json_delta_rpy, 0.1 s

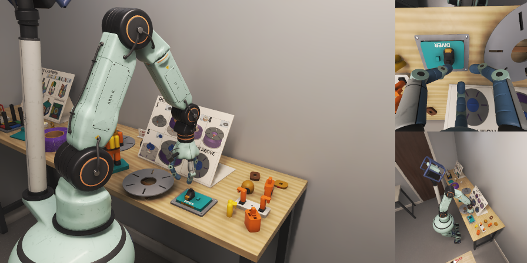R 348 2 937, 0 0 -100, 33 94 1, 39, tips 0 -28 146, 23 14 146, -24 14 147. Base. Camera -342 -753 1550, 65 65 -39, 71 -70 1

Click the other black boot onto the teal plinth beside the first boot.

{"arm": {"position": {"x": 5.0, "y": 26.1, "z": 7.8}, "rotation": {"roll": 0.4, "pitch": -1.4, "yaw": -0.5}, "grip": 0.28}}
